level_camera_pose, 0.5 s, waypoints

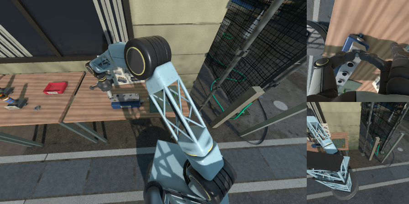R -356 670 538, 0 100 -1, -47 1 88, 11, tips 0 -20 158, 30 99 174, 0 14 161, -30 107 171. Base. Camera 1626, 0 82 57, 100 0 0
R411667384500600499453501588011t500500500i500500500m500500500r500500500 B500500500

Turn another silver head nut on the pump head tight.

R412668384500600499544501590000t500505498i500496502m500491496r500501499
